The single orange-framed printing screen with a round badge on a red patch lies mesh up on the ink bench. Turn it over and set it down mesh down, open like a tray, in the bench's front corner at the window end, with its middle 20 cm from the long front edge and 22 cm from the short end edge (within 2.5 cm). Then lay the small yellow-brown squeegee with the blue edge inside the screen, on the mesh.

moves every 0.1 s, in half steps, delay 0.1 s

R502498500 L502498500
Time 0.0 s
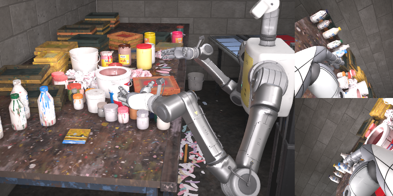C522 R535623702454490411411508545104t509490633i525612635m507613635r489613631e636691719 L489617558497489599596472500104t509510633i525388635m507387635r489387631e576679488

Rt501505501i500504499m500501500
Rt504527505i501516493m500510499r500504499
Rt511565500i503531482m499525495r498513496
Rt517594480i504537473m499538487r495532484
Rt517587466m498540478r494532482
Ri501513488m499523485r494529479
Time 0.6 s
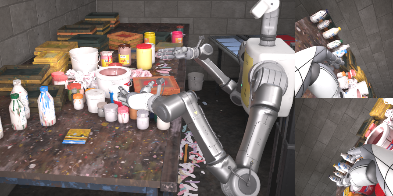C522 R535623702454490411411508545064t521565630i528645616m506645627r485635623e636691719 L489617558497490599596472500104t509510633i525388635m507387635r489387631e576679488

Rt505523482i500506494m499511490r497510491
Rt502508492i499502498m500503496
Rt499495499i492474520m499475516r500485511
Rt497478497i489438531m499423518r503444521
Rt494457489i492411524m501392484r506403495
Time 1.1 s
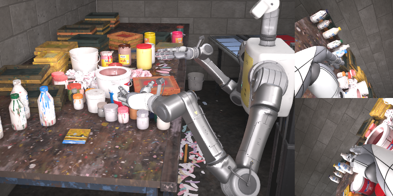C522 R535623702454490411411508545027t530601604i524640620m504649624r481645615e636691719 L489617558497490599596472500104t509510633i525388635m507387635r489387631e576679488

Rt494451484i498424507m503415452r507408454
Ri501458499m503460453r506447444
Ri501483497
Ri500495499m500498492r500499489
Rt500498499i500495498m500500495r500500496
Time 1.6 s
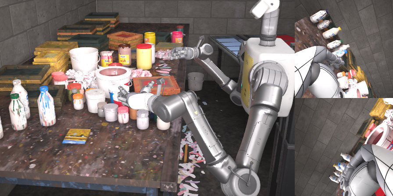C522 R535623702454490411411508545000t523550588i518557636m507547585r490543574e636691719 L489617558497490599596472500104t509510633i525388635m507387635r489387631e576679488

R498502502502500500500
R492506508506502498500
R479516521514506495500i500497499
R464526536522508493500
R452536548529510489500
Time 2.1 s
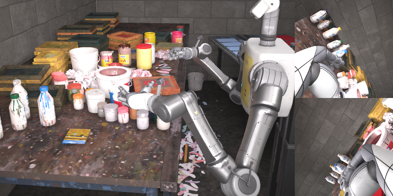C522 R532626705452497412412507548000t523548587i519551634m507547581r489543571e636690721 L489617558497490599596472500104t509510633i525388635m507387635r489387631e576679488

R447540555533512486500i500499500
R445542557535512486500
R445542557537512486500i500501501
R445544559537512486500i500502501
R447544559537512486500
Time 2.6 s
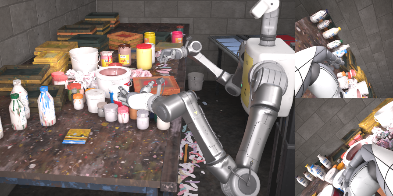C522 R517638720446528421417501556000t523548587i519551634m507547581r489543571e631681732 L489617558497490599596472500104t509510633i525388635m507387635r489387631e576679488

R447544561537512486500e470464534
R447542561537510486500e465464532
R447544563537510486500e465464528
R447544563537510486500e465464526
R449542561539510486500e463466522
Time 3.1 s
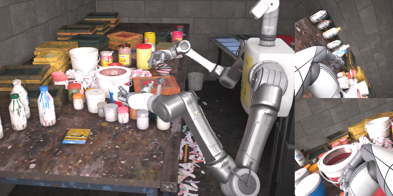C522 R502651737446558439422492561000t523548587i519552635m507547581r489543571e624672740 L489617558497490599596472500104t509510633i525388635m507387635r489387631e576679488

R449544561539510486500
R449544563539508488500
R449546563539506488500
R449544561539506488500
R447544559539506486500
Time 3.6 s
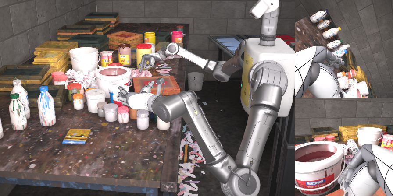C522 R489664754451580465423480561000t523548587i519552635m507547581r489543571e614663745 L489617558497490599596472500104t509510633i525388635m507387635r489387631e576679488

R449542555537506488500e444482499
R452538548533506488500e448482499
R464530536528504491500e460476504
R475516523520502495500e474474507
R488506511512502497500e486482505
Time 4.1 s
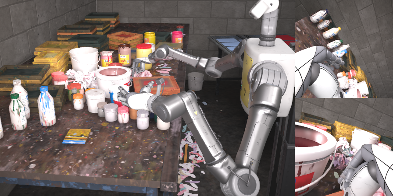C522 R477675768459591491423471557000t523548587i519552635m507547581r489543571e602657746 L489617558497490599596472500104t509510633i525388635m507387635r489387631e576679488

hold
R502498500
hold
hold
hold
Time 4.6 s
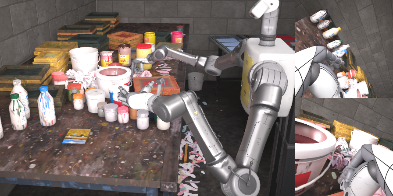C522 R476676769460591494423470556000t523548587i519552635m507547581r489543571e601655747 L489617558497490599596472500104t509510633i525388635m507387635r489387631e576679488

R502496498
R502494496
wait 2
R502500498
R502510498
R500522498
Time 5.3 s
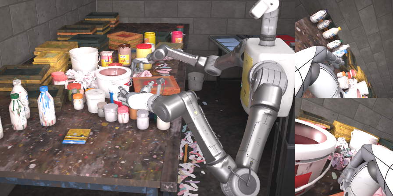C522 R476676768460591494423470556000t523548587i519552635m507547581r489543571e601655747 L489617558497490599596472500104t509510633i525388635m507387635r489387631e576679488

R498532496500498500500e496504496
R498538496e498496502
R504534498
R512528499
R524516499 L504498498
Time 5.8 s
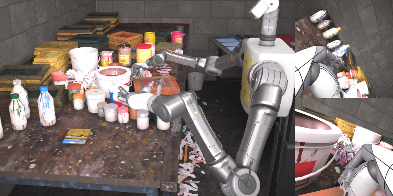C522 R476684768460591494423470556000t523548587i519552635m507547581r489543571e602655747 L489617558497490599596472500104t509510633i525388635m507387635r489387631e576679488

R536506498502500500500
R548500500i500497499
R558498499
R570496501i500495498e563498511
R578498500e571498511
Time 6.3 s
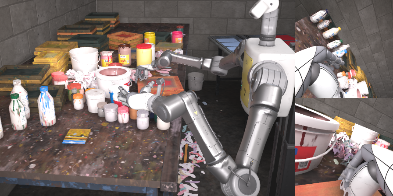C522 R485686768460591495423469556000t523548587i518554635m507547581r489543571e611656749 L489617558497490599596472500104t509510633i525388635m507387635r489387631e576679488

R580498500e572494508
R574498498i500498500
R562498499i500499500
R552498499i500497499
R542498498i501494498
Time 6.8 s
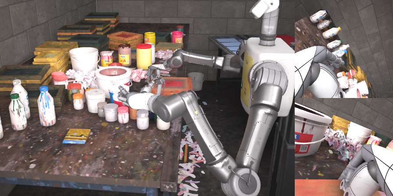C522 R504686769460591495423469556000t523548587i518554635m507547581r489543571e632653752 L489617558497490599596472500104t509510633i525388635m507387635r489387631e576679488

R536496498
R524484499498500500500i501495498
R512472497496502500500e506494504
R508460498494504502500e502494504
R510454500490506504500i501495498e504492504
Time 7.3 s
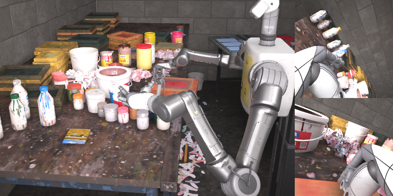C522 R510684769460591494423470556000t523548587i519550634m507547581r489543571e637651752 L489617558497490599596472500104t509510633i525388635m507387635r489387631e576679488

R520450503482512507500i500501501
R528450503476516509500i499504502
R534452504472520509500i499504502
R534458504470520509500i499502501
R534466502470520509500
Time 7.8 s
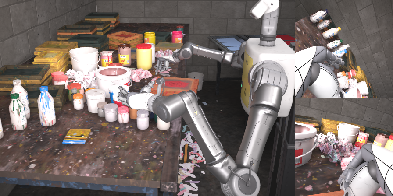C522 R515672769453587484432476569000t523548587i519551634m507547581r489543571e642649753 L489617558497490599596472500104t509510633i525388635m507387635r489387631e576679488

R532472502474518509500
R524480501482514507500
R516486501488508505500e508514492
R508492500494504502500e500510494
hold
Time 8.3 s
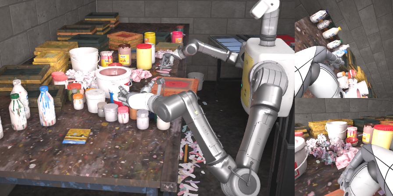C522 R522665770444579474444487582000t523548587i519551634m507547581r489543571e648651751 L489617558497490599596472500104t509510633i525388635m507387635r489387631e576679488

hold
hold
Ri500502501
Rt499500508i499510503m500500504r500500501
Rt496492530i498526505m499501521r499498514
Rt490468545i501546503m498523544r498512541
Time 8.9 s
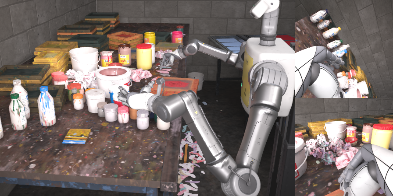C522 R522665770444578474444487582000t522548591i518556636m507547583r489543572e648652750 L489617558497490599596472500104t509510633i525388635m507387635r489387631e576679488

Rt488449538i504549498m499557548r498542557
Rt490450518i504531497m499561532r499569544
Rt495471502i506519496m502543511r501552520
Rt498487498m502518501r502528502
Rm501506500r501512498
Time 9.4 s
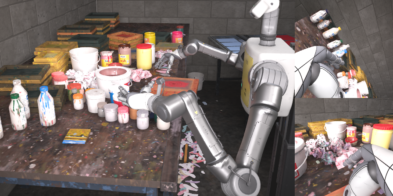C522 R522665770444579474444487582098t509493634i523607636m506609635r488604633e648652750 L489617558497490599596472500104t509510633i525388635m507387635r489387631e576679488

R504498498t500502500i501501500m500497500r500501499 L500500496
R510500502496502502500t501507501i500495501m500492500r500495499 L494502494496500502500
R522500505490502502500t502510501i500492501m500489500r500489500 L488504491490500502500
R541502512480504505500t502511500i500490500m500489500r500489500 L473510483480500505500
R559506519472506507500t502510500i500490500m500489500r500489500 L461514476472500507500
